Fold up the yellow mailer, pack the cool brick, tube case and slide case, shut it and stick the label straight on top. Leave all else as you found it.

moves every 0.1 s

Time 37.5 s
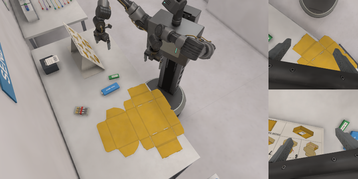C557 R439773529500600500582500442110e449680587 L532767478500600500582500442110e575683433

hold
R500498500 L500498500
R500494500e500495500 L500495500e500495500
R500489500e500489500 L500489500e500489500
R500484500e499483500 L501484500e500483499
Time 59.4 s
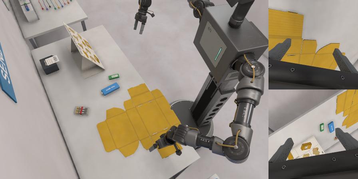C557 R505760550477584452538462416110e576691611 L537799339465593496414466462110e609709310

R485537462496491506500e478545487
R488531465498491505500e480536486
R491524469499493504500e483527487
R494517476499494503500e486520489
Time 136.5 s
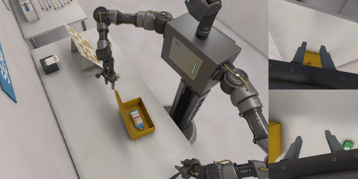C557 R453796450490598483433506574060e450695513 L563790312465587536418491443035e641697293

R465496507495529521500
R480495502496517516500
R493498500498507507500
R499499499499501502500
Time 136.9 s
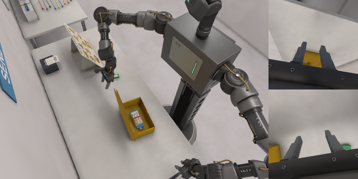C557 R445795451470594483450500587060e450696514 L563790312465587536418491443035e641697293

hold
hold
B497500495
B489500481
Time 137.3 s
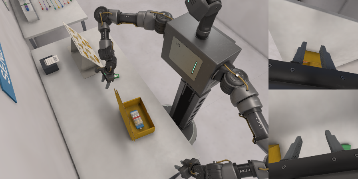C557 R446795453470594483451500587060e451696516 L562790313466587536418491444035e641697293

B478501463
R502499504 L501498503 B470501448
B467502443
L501498503 B469502446
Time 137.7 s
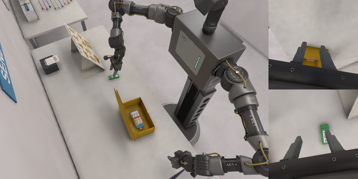C557 R460794484468594488465500594060e472696541 L553789327471587541410490458035e629697294

B476501459
B487500480
L499503495
R497501495
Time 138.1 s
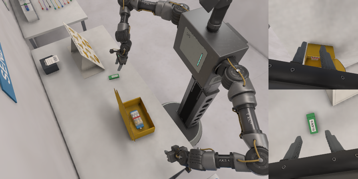C557 R466794493467594489470500595060e486696554 L551790331474587542408490463035e622697295

hold
hold
hold
hold
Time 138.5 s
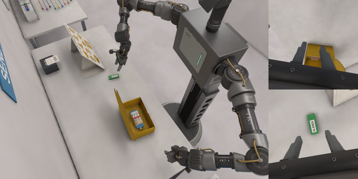C557 R466795493467594489470500595060e485696553 L551789332474587542408490463035e622697295

hold
hold
hold
hold
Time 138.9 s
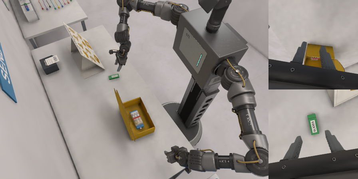C557 R466795492467594490470500595060e485696553 L551790331474587542408491463035e622697295

R500502501
R495516499
R490532496
R487541495
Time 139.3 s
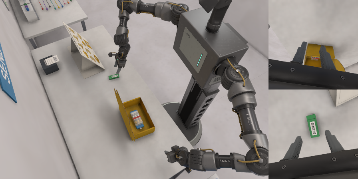C557 R464801492467594490470500595060e485700552 L551789331474587542408490463035e622697295

R487540496
R489533497500500500500
R492527497
R493522497e498512489
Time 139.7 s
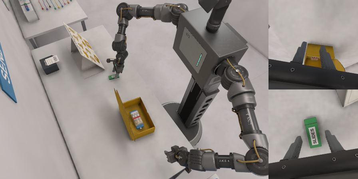C557 R459817490467594490470500595060e484709547 L551789331474587542408490463035e622697295

R493519498e498509490
R496512499
hold
R500500500
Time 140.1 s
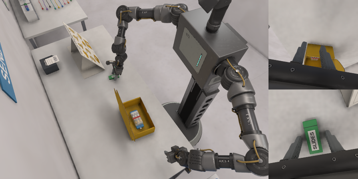C557 R458821490467594490470500595060e484712544 L551790331474587542408491463035e622697295

R500499500500500500460
R500500500500500500460
R500500499500500500460
R500500500500500500460
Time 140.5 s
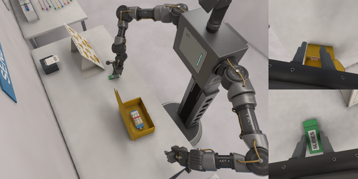C557 R458821490467594490470500595033e484712544 L551789331474587542408490463035e622697295

hold
hold
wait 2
R506482501
R512465503
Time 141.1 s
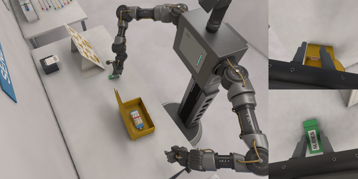C557 R458820490467594490470500595033e484710545 L551790331474587542408491463035e622697295

R515456504
R516456504
R516456501500498499500
R515458495501496499500e497472501
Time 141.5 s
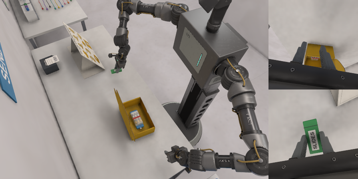C557 R465800491467594489469500595033e485700552 L551789331474587542408490463035e622697295

R516464479502489498500
R517470464503483497500
R519476454504478496500
R519479450504476496500
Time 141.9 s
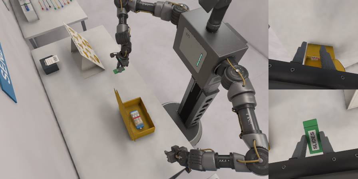C557 R471788481472595486453499588033e480692542 L551789332474587542408490463035e622697295

R520483448503476496500
R520486448502476497500e487488452
R520490448501475498500e490490452
R520492448501474498500
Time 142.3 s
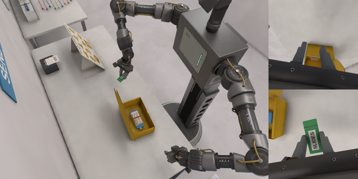C557 R480782458483597482423498563033e475687522 L551790331474587542408491463035e622697295

R520495447500474498500
R520497447499474498500
R520502448498474498500
R520504447498474498500e502505457
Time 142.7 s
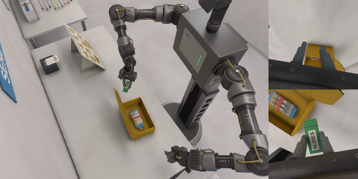C557 R487780439492597478406500535033e474688504 L551790331474587542408491463035e623697295

R520508449497475499500e505507457 Le500498500
R520510448496476500500
R520513450496476500500
R518514452496477500500
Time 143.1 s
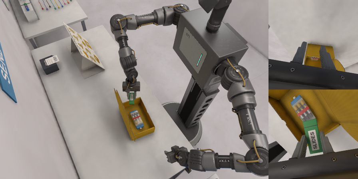C557 R497785414504596473400502495033e477692486 L551790331474587542408491463035e622697295

R516516457496479500500
R515517462495482501500
R513518468495485501500
R510517474496487501500
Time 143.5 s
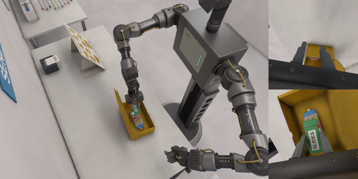C557 R503791400510595470404501471033e482698473 L551790331474587542408491463035e622697295

R505510485
R502504494499497500500
hold
hold
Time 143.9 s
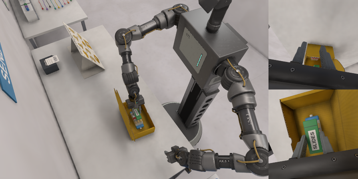C557 R505795394513594468408500462033e484701470 L551790331474587542408491463035e622697295

hold
R501513501500501500500
R502526501
R502531501501501500500
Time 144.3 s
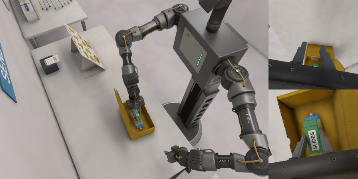C557 R505800394513594468407500462033e484704469 L551790331474587542408490463035e622697295

R500526501
R500521501
R500515501499500500514
R501509500
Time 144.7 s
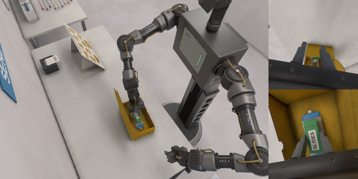C557 R505809394513594469407500463033e487711468 L551790331474587542408491463035e622697295

hold
R500500500
hold
hold
R500481500 L482486508506499502530
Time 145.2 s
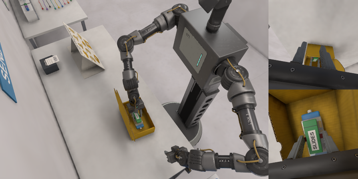C557 R505810394513594468407500463047e487712468 L551790331474587542408491463035e622697295

R500464503500501499509 L463472516513498504500
R500458513500504495500 L454465521516498505500
R502463526500508489500e483478531 L453464521516498506500
R501471541501515482500 L453464521516498506500
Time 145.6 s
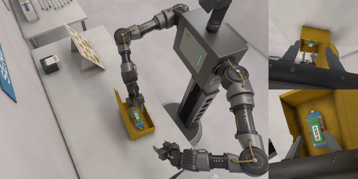C557 R506795399517593467405507468056e481702476 L534777338467575558409492458065e615697295

R500478551501522476500 L454464521516498505500
R497484553502528472500 L455465521516499505500
R493486549503532471500 L454464521516499505500
R489487543504534471500 L455465519516498505500
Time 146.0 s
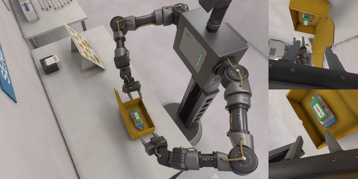C557 R504787419536584459409541504056e476704505 L515762347461558572411496455065e604698297

R487489537504534471500 L457466517516498505500
R486490532504534471500 L462469515514499504500
R484491527504534471500 L469475513511499504500
R481492524504533471500 L481484508507499503500
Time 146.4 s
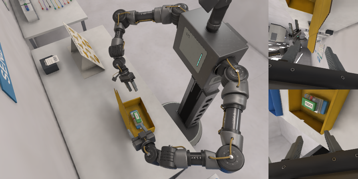C557 R499783431544572446438567541056e479710529 L501751352458542580411499454065e594702299

R479493521503533471500
R478493515503532471500 L500499500501500500500
R475494510503532469500
R472495507502531468500e513513521
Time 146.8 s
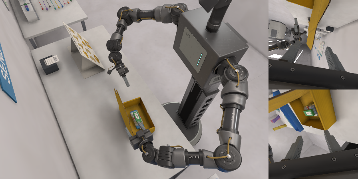C557 R490780439542557429495579561056e485717544 L497748354457537582412500453065e593703300

R470496505502530468500e512513517
R468496502503529468500
R467497499503528467500
R465497496503528466500
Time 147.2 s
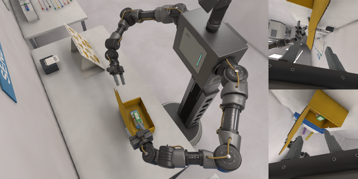C557 R475778440530542414561561551056e490723549 L497748354456537582412500453065e593703300

R463498493503527466500
R460499488504526466500
R459500484504525467500
R462501481504522473500
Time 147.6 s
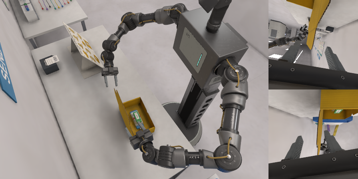C557 R459777436516536408595519524056e491729544 L497748354456537582412500453065e593703300

R469502481504518480500
R482501488503511489500
R493500495501505496500
hold
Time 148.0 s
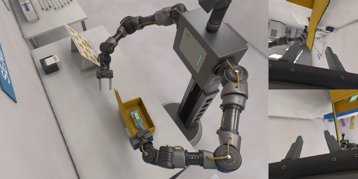C557 R451778431507538408600500507056e490731539 L497748353456537582412500453065e593703300

hold
hold
L494504515500502500500
L489507530500505500460
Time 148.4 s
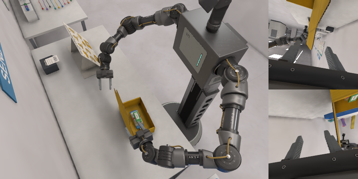C557 R451778431506538408600500507056e490731539 L497749355457537582411500454065e592703300

L486508537500506500460
L486507535500505500460e474503511
R500500501 L488506530500504500460
L491504524500503500460
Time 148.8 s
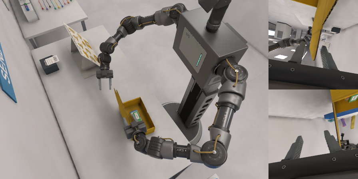C557 R451778431506538408600500507056e490731539 L491752370464537585408500461034e581705305

L495503514500502500466
R502500497
R507500487
R514501477
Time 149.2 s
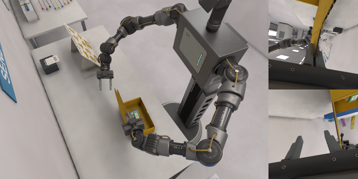C557 R452778429506538408600500507056e490732538 L489753373465537586407500462002e578706306

R523501478500498500500
R529500487500495500500
R534499494500491500500
R538500495500486500500
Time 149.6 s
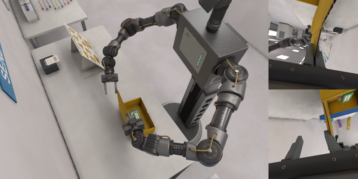C557 R463778423512538408599500514055e491734537 L490753373465537586407500463002e578706306

R536500487499485500500
R534500479500485500500
R525500473500488500500e489496471
R519500469500490499500
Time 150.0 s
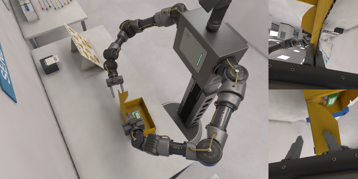C557 R476778416530538412594501533056e488733529 L490753373467537587407501464002e578706306

R512501469500494499500
R507500470500498500460
R501499480500500500460
R497499490500500500460
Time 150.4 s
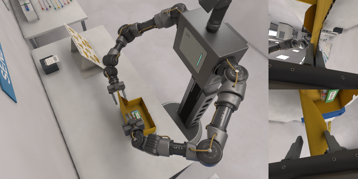C557 R479778405535537414592500538056e486733518 L490753373465537586407500462002e578706306

R495500496
R496500497
hold
hold
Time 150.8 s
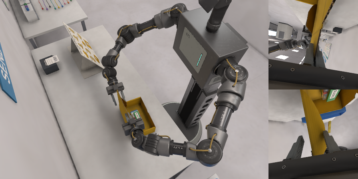C557 R478778404536537414592500538043e486733516 L489753373465537586408500462002e578706306

R499499500500501501460
R499499501500501500471
hold
R499500500
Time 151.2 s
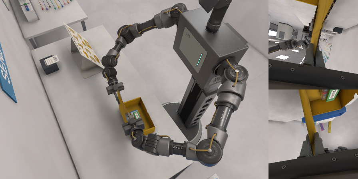C557 R478778404536538414592500539008e485733516 L489753373465537586407500462002e578706306

hold
hold
hold
L501500500500500500540
L501500500500500500540
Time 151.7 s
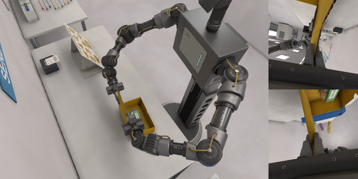C557 R478778404536537415592500539008e485732516 L489753373465537586407500462002e578706306

L501500500500500500540
L500499500500500500538
hold
hold
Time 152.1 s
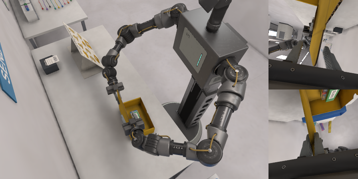C557 R478778404535537414593500538007e486733516 L490753373465537586407500462056e578706306

hold
hold
L504499489500498500500
L511498470500495500500
L516498454500492500500
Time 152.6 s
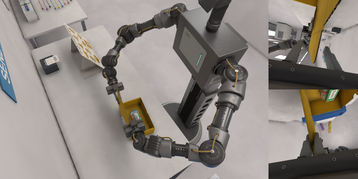C557 R478778404535537414593500538007e486733516 L491752368463538585409500460056e582706304

L515500448500491500500
L505506448500490500500
L491515448500488500500
L484524455500488500500
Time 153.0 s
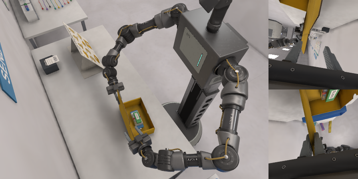C557 R478778404535537414593500538007e486733516 L494755346450537578415500447056e592706301

L484534466500489500500
L489540480500491500500
R500500500500500501500 L495541496
L501536508499497500500
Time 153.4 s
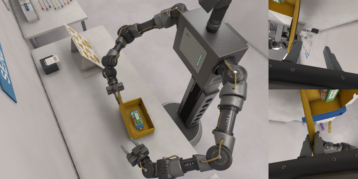C557 R478778404535537414593500538007e486733516 L489770337442537572422500437056e590714304

L506529515
L514520520500503500500e505508501
L522509525500509500500e504498498
L524503531500513500500
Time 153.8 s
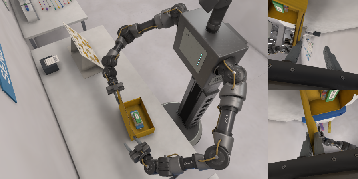C557 R478778404535537414592500538007e486733516 L493778343443537573421500439055e591718304

R499500500 L520500537500516500500
L510500541500516500500
L500500541500514500500
L491500537500510499500
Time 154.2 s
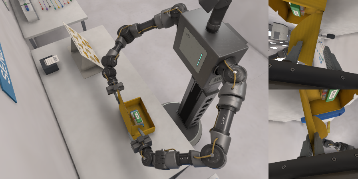C557 R478778404537537415592500540007e485732516 L499778359461538584409499458055e585717306

L485500533
L484499524500501500460
L489500511500500500460
L493500501500500500460
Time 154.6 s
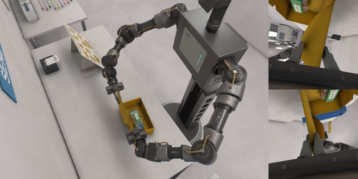C557 R477778404535537414593500538007e486733516 L494778369465538586407500463039e578718310

L495500498500499500461
L497500500
L499500501
L499500501
